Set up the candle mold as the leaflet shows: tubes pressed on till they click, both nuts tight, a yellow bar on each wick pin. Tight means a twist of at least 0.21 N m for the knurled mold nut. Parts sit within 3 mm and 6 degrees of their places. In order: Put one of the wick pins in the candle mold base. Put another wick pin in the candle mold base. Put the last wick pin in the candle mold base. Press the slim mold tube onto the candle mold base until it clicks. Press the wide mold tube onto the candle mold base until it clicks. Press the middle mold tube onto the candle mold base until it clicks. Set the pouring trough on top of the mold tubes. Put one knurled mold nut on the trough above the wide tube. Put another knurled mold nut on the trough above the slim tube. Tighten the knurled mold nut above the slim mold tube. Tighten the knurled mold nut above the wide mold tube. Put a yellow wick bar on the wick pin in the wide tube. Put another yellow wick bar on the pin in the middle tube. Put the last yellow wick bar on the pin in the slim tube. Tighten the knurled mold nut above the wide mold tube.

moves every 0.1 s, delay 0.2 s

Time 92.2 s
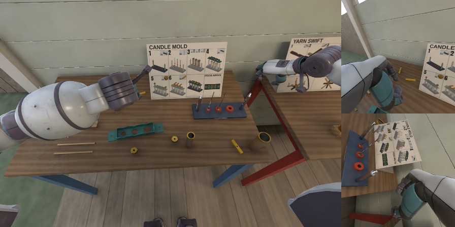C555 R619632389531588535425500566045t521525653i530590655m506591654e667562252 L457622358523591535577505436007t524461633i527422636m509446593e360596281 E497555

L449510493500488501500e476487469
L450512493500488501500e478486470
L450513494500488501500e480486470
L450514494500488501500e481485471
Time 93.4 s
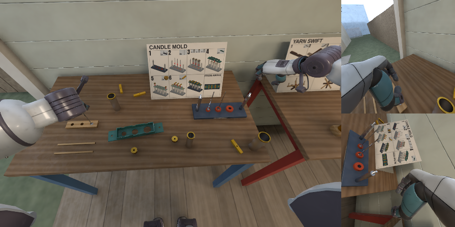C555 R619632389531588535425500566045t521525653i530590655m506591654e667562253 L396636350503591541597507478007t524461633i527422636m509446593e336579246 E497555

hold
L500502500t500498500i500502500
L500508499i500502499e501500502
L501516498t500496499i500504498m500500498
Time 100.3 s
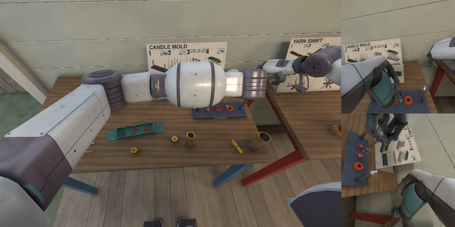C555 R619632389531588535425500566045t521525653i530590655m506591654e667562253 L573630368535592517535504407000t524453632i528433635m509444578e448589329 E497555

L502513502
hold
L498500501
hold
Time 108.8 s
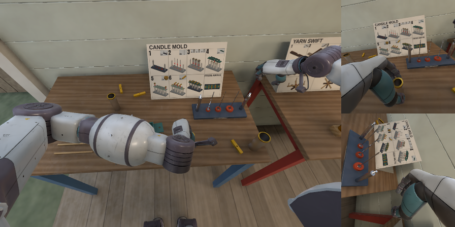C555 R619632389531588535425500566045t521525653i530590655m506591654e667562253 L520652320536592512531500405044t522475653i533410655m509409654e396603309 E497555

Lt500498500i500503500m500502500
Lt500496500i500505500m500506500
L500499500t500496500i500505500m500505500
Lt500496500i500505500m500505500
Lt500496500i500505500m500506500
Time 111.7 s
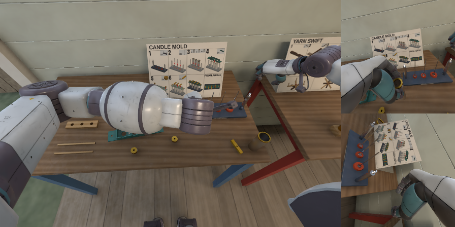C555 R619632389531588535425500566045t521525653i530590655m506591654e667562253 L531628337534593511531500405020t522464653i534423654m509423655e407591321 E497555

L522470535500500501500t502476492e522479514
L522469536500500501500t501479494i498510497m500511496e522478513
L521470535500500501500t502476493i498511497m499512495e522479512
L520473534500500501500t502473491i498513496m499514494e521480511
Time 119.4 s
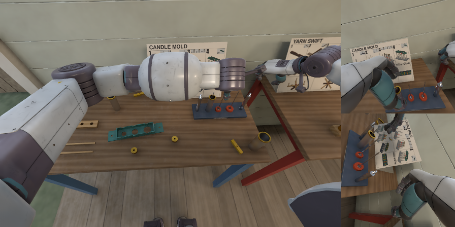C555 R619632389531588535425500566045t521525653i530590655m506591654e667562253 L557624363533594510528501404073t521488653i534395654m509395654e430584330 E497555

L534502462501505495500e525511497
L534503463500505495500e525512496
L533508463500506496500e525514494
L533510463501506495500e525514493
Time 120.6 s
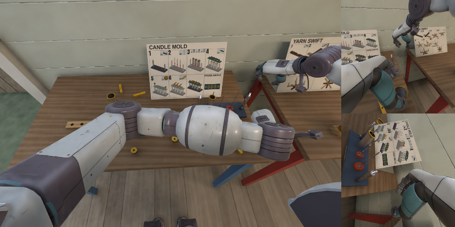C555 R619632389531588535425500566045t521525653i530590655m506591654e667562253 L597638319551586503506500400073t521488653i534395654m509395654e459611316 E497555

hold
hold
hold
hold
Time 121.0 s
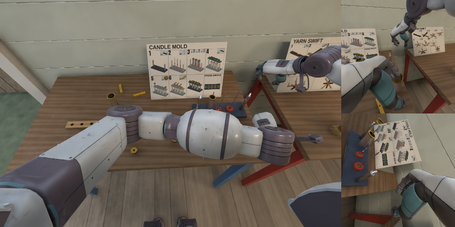C555 R619632389531588535425500566045t521525653i530590655m506591654e667562252 L598639318552585502505500400073t521488653i534395654m509395654e460613314 E497555

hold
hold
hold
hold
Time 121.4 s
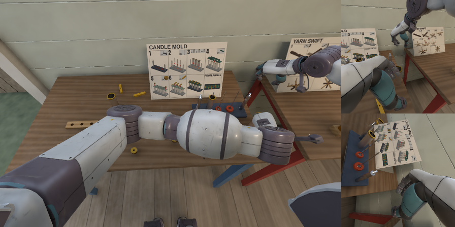C555 R619632389531588535425500566045t521525653i530590655m506591654e667562252 L598639318552585502505500400073t521488653i534395654m509395654e460613314 E497555

hold
L501500509
L503500520
L505501530e498492506
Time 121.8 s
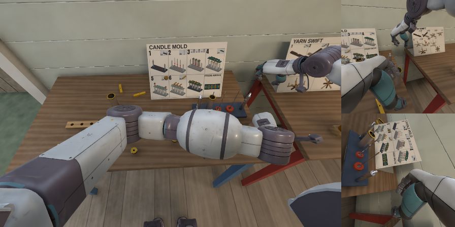C555 R619632389531588535425500566045t521525653i530590655m506591654e667562252 L598639318552585502505500400073t521488653i534395654m509395654e460613314 E497555

L506501536e499489508
L507500538e500489507
L506500535e500491506
L505500528e501493504
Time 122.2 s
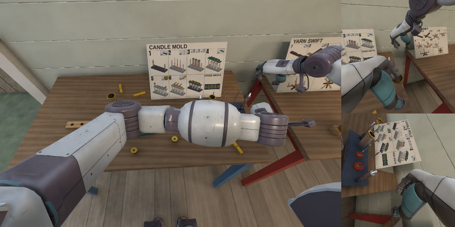C555 R619632389531588535425500566045t521525653i530590655m506591654e667562252 L601640332552586502505499400073t521488653i534395654m509395654e460610316 E497555

L503500520e501496503
L502499511
hold
L500500500
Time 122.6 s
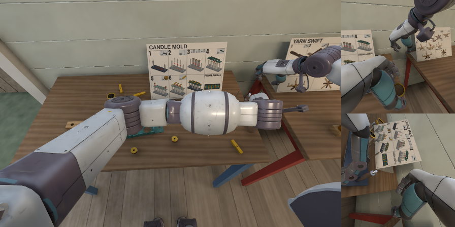C555 R619632389531588535425500566045t521525653i530590655m506591654e667562253 L602640342552586502505499400073t521488653i534395654m509395654e460607319 E497555

hold
hold
hold
L500508499t500495500i500504500m500503500
L500516497t500494500i500506500m500505500
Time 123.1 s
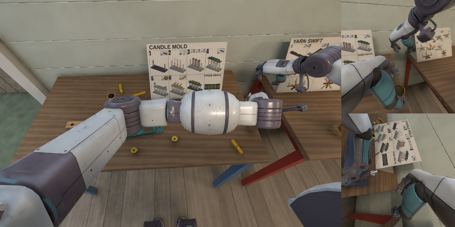C555 R619632389531588535425500566045t521525653i530590655m506591654e667562252 L603640343552585502505500400073t521488653i534395654m509395654e460607319 E497555

L499520498
L500518499i500501500m500501500e498506496
L500518500t501490499i500504500m500504499e499504497
L500516500t500500501i500501500m500501500
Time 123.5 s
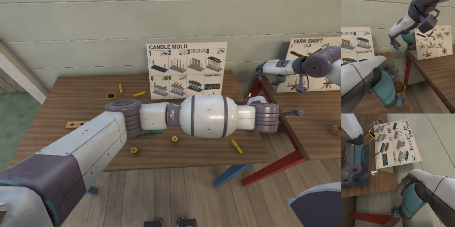C555 R619633389531588535425500566045t521525653i530590655m506591654e667562252 L603644342552585502505500400064t521484653i534400654m509399654e460610317 E497555

L499510500t500494500i500504500m500504500
L500503500t499505501i500499501m500500501
Lt500503500
L500500500i500498500
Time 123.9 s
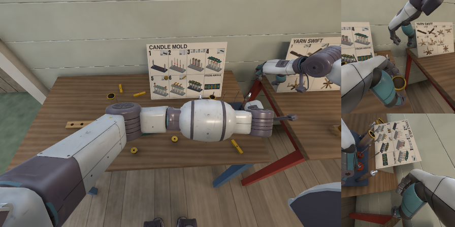C555 R619632389531588535425500566045t521525653i530590655m506591654e667562252 L603652342552585502505500400057t522480653i534403654m509402654e460612315 E497555

Lt500498500i500503500m500502500
Lt500495500i500506500m500505500
L500499500t500495500m500505500
Lt500495500i500506500m500505500
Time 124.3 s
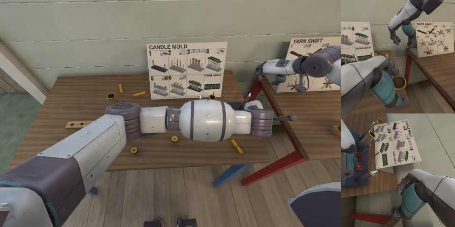C555 R619632389531588535425500566045t521525653i530590655m506591654e667562253 L603652342552585502505500400060t521482653i534402655m509402655e460612315 E497555

Lt500496500i500506500m500505500
Lt500496500i500506500m500505500
Lt500496500i500506500m500505500
Lt500495500i500502500m500505500
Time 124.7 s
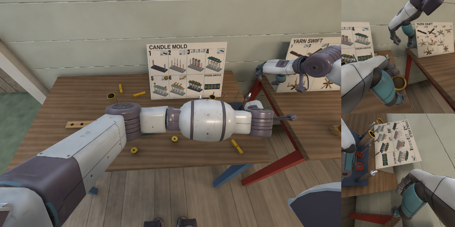C555 R619632389531588535425500566045t521525653i530590655m506591654e667562253 L603652342552585502505500400045t522476653i534410655m509409655e460612315 E497555

Lt500495499i500504499m500502499
Lt501484497i499509498m500506498
L500499500t502474493i498514496m500511495
L500491500t503471492i498515496m499513495
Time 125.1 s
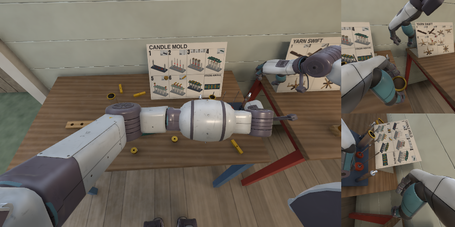C555 R619632389531588535425500566045t521525653i530590655m506591654e667562252 L603652342552585502505500400040t521474654i534414655m509412655e460612315 E497555

L500482500t503470492i498517496m499515495
L500479500e501491506
L500482500e501491506
L500489500e501494504
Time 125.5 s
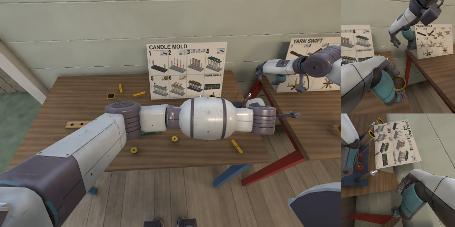C555 R619632389531588535425500566045t521525653i530590655m506591654e667562252 L603647342552585502505500400037t521472653i534415655m508413654e460611316 E497555

L500496500
hold
hold
L495490507500502500500
L489479514500503500500
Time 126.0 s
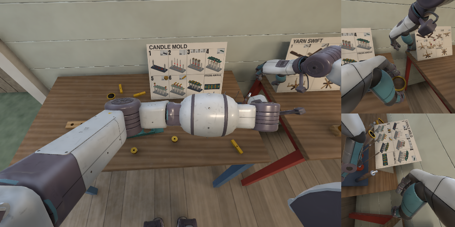C555 R619633389531588535425500566045t521525653i530590655m506591654e667562253 L602643342552585502505500400037t521472653i534415655m508414654e460608318 E497555

L483469522500505500500e480479515
L480464527499507500500e475473518
L479459530499507500500e474470518
L478459530499508500500e474470516
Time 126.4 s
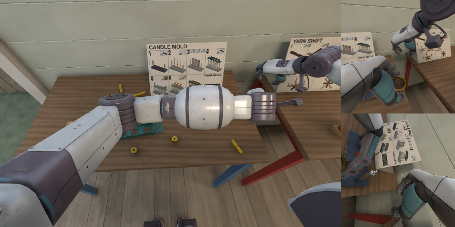C555 R619632389531588535425500566045t521525653i530590655m506591654e667562253 L598635348552585500501500400037t521472653i534415655m508414654e455603321 E497555

L478459530500508501500e474470515
L478458530500507501500e476470513
L479459529499507500500e478471511
L480464527499507500500t505470492e480474508
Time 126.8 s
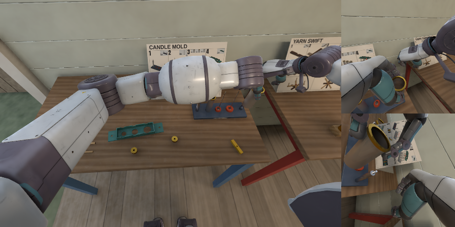C555 R619632389531588535425500566045t521525653i530590655m506591654e667562252 L589618360551586494490499401037t521472653i534415655m508414654e444590329 E497555

L485485520500505500500e485487504
L492504511500503500500
L496510505
hold
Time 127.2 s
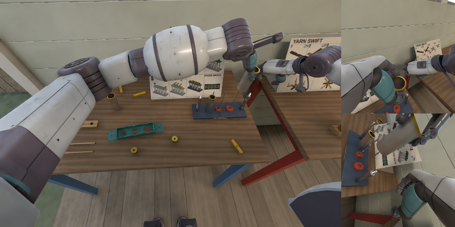C555 R619632389531588535425500566045t521525653i530590655m506591654e667562253 L581604371550586489480499402037t521472653i534415655m508414654e436580332 E497555

L500499500
hold
hold
R500500500
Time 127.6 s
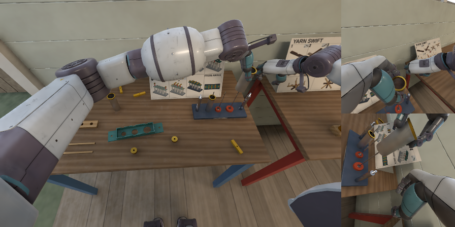C555 R619632389531588535425500566045t521525653i530590655m506591654e667562252 L580606372550586488479498402037t522472653i534415655m508414654e434581332 E497555

L500505500
L500516500500500499500
L500527500
L500535500e498518492
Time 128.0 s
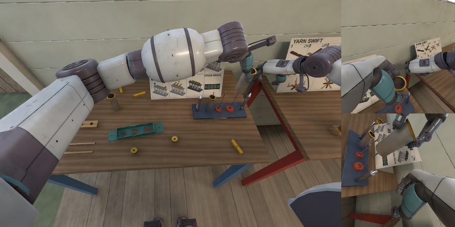C555 R619632389531588535425500566045t521525653i530590655m506591654e667562252 L580608372550586488479498402037t522472653i534415655m508414654e434582331 E497555

L500538500e498518492
L500539500m500513496e499519491
L500541500e499521490
L500538500501500500500e500519490
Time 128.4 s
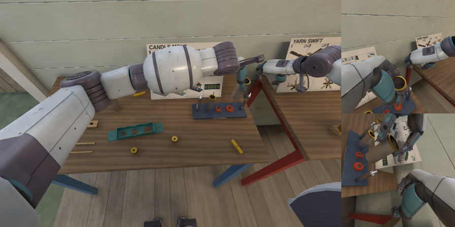C555 R619632389531588535425500566045t521525653i530590655m506591654e667562252 L580624372550586488479498402037t522472653i534415655m508414654e434589328 E497555

L500535499e500517491
L500528499e500514493
L500517500e500509495
L499508500e500504497
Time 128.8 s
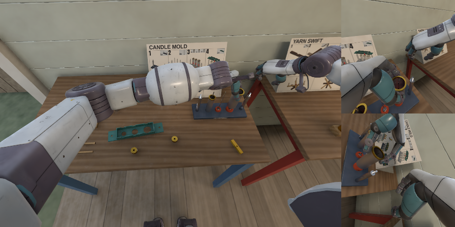C555 R619633389531588535425500566045t521525653i530590655m506591654e667562252 L580639372550586488479499402037t522472653i534415655m509414654e434597324 E497555

Le500500499
hold
hold
L500502500
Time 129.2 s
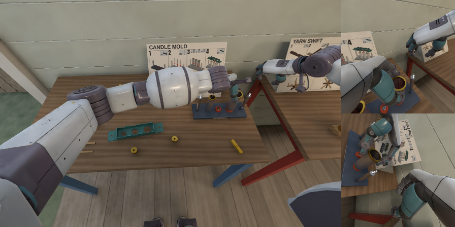C555 R619632389531588535425500566045t521525653i530590655m506591654e667562253 L580643372550586489479499402037t522472653i534415655m509414654e434600323 E497555

L500504500
L500506500
L500506500
L500504499
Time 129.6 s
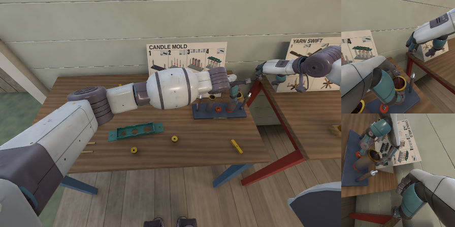C555 R619633389531588535425500566045t521525653i530590655m506591654e667562253 L580644372550586488479499402037t522472653i534415655m509414654e434600323 E497555

L500502499
hold
hold
L500504500
L500508500
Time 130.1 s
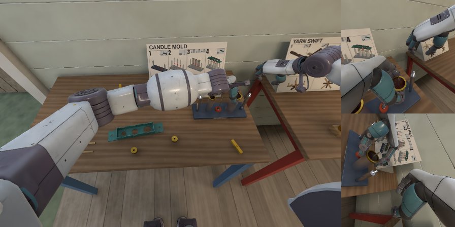C555 R619633389531588535425500566045t521525653i530590655m506591654e667562253 L580646372550586489479499402037t522472653i534415655m509414654e434602322 E497555

L500510500
L499510500
L500510500
hold
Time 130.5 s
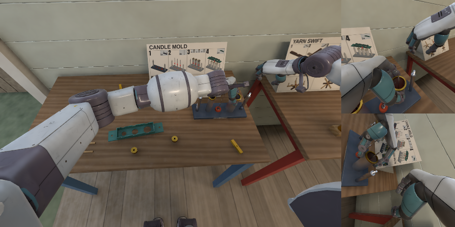C555 R619632389531588535425500566045t521525653i530590655m506591654e667562253 L580648373550586489479499402037t522472653i534415655m509414654e434603322 E497555

Lt501470492
L500509500
L500508500
L500503500500500500500e499499502
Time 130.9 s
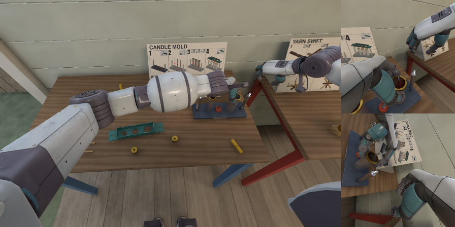C555 R619633389531588535425500566045t521525653i530590655m506591654e667562253 L580648373551585489479500402037t523472653i535415655m509414654e435603322 E497555

L500498500
L500498500
L500498500
hold
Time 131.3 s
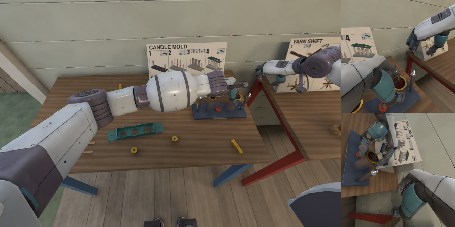C555 R619633388531588535425500566045t521525653i530590655m506591654e667562252 L580647372551585489479500402037t522472653i534415655m509414654e434602322 E497555

hold
Lt502477495i498512497m500511497
Lt501492499i499504499m500504499
Lt500501500i500499500m500499500
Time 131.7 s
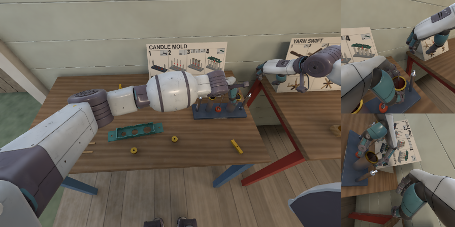C555 R619632389531588535425500566045t521525653i530590655m506591654e667562252 L580647372551585489479500402038t522472653i534415655m509414654e434602322 E497555

hold
Li500499500m500499500
Lt500500499i500499500
Lt500502500i500497500m500497500
Lt500506500i500492500m500493500
Lt500508500i500490499m500490499
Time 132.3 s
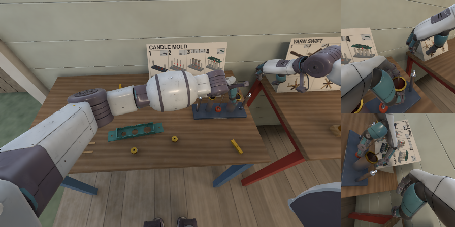C555 R619632389531588535425500566045t521525653i530590655m506591654e667562252 L580647372551585489479500402042t521475654i534413655m509412655e434602322 E497555

Lt500506500m500493500
Lt500502500m500497500
hold
hold
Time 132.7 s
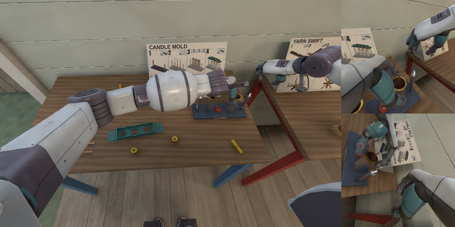C555 R619632389531588535425500566045t521525653i530590655m506591654e667562252 L580647372551585489479500402059t521482653i534403655m509402654e434602322 E497555

hold
L500488500t500503500i499498500m500497500
L500475500
L500464500i500498500m500498500e498482509
L498462500e497479511
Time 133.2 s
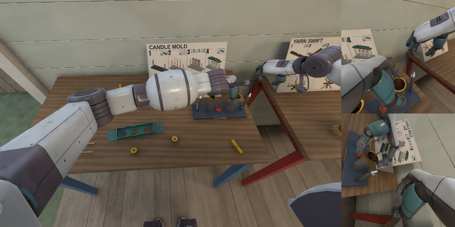C555 R619632389531588535425500566045t521525653i530590655m506591654e667562252 L580643372551585489479500402062t521483653i534401654m509400655e434601322 E497555

L491461501501502502500e491476511
L481469501501505504500e483475509
L467483501502508506500e470475506
L455497501503511508500e460477502
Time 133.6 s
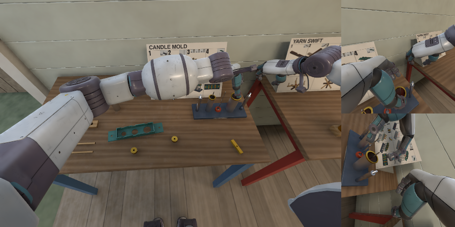C555 R619633389531588535425500566045t521525653i530590655m506591654e667562252 L577627372549586489477501403065t521485653i534400654m509399655e431593326 E497555

L448505502503513509500e456479499
L448504503503513509500e457478496
L448505502504513509500e458478494
L449505502504513509500e460478493
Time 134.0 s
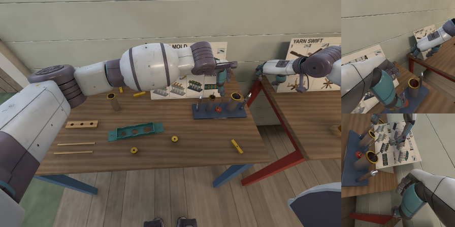C555 R619632389531588535425500566045t521525653i530590655m506591654e667562252 L558626373537592487462502408065t521485653i534400654m509399655e416583327 E497555

L449506501504513509500e461480491
L448505502504513509500e462480489
L448506501505513508500e462482486
L448506501506513508500e463483484
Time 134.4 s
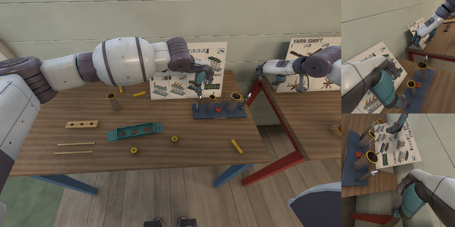C555 R619632389531588535425500566045t521525653i530590655m506591654e667562252 L535628373522597488445503417065t521485653i534400654m509399655e399575324 E497555

L448506500506512507500e463484482
L448505500506512507500
L448506500506513507500
L448506500507513507500
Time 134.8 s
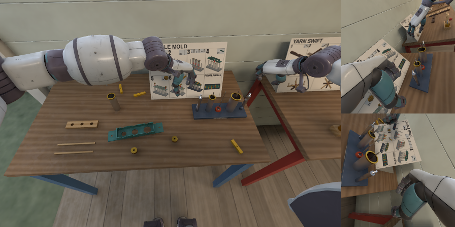C555 R619632389531588535425500566045t521525653i530590655m506591654e667562252 L512630374510599495430504429065t521485653i534400654m509399655e383567317 E497555

L448505501507512507500e468486477
L448506500507512506500e469485476
L448506500507512506500
L448506500507512506500
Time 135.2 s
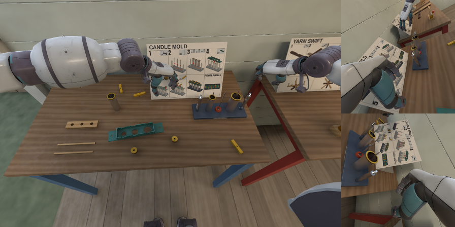C555 R619632389531588535425500566045t521525653i530590655m506591654e667562252 L489633374500600506418503443065t521485653i534400654m509399655e368562307 E497555

L448505501508512505500
L448506500508512505500
L448507499508512504500e475491468
L448506499508512503500e476491467
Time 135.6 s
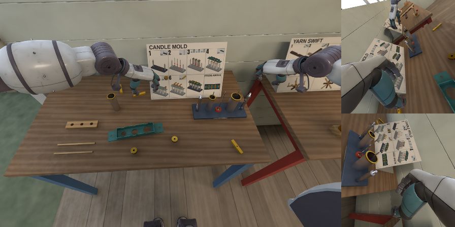C555 R619632389531588535425500566045t521525653i530590655m506591654e667562252 L466635375494598519408502460065t521485653i534400654m509399655e354558294 E497555

L447506500509512503500e477494465
L447508499509513503500
L449506500509512503500
L452505500508511503500
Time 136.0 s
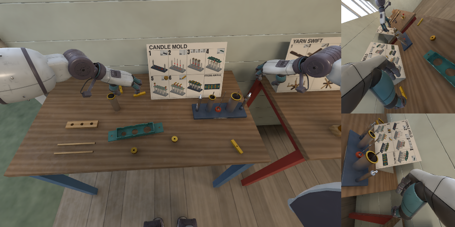C555 R619633389531588535425500566045t521525653i530590655m506591654e667562252 L443638375494594533403502478065t521485653i534400654m509399655e344555280 E497555

L462505500506509502500
L473503501505506501500
L486502501503504501500
hold
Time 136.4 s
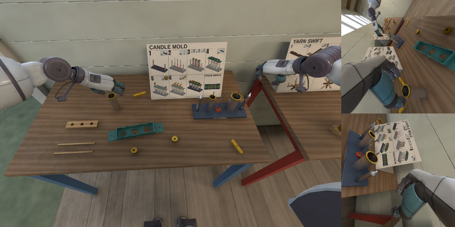C555 R619632389531588535425500566045t521525653i530590655m506591654e667562253 L425639376498590544400501492065t521485653i534400654m509399655e337556267 E497555

hold
hold
L500508499t500497500i500502500m500502500
L500516499t500494500i500505500m500505500e502502503
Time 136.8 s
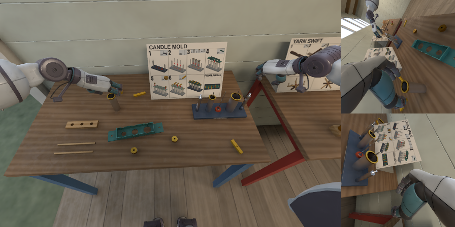C555 R619633389531588535425500566045t521525653i530590655m506591654e667562252 L422640376498589546400500495065t521485653i534400654m509399655e336556264 E497555

L500520499m500505500
L500518501t500497500i500501500m500501500
L500520499t501489499i499505500m500505499
L500516500500499500500t500501500i499500500m500501500
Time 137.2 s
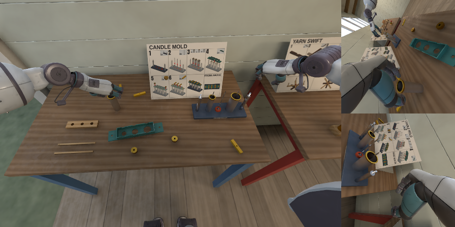C555 R619632389531588535425500566045t521525653i530590655m506591654e667562253 L422646376498589546400500495055t521480653i534404654m509404655e337558266 E497555

L500509500t500494499i500504500m500505499
Lt499504500i501499500m500499500
hold
hold
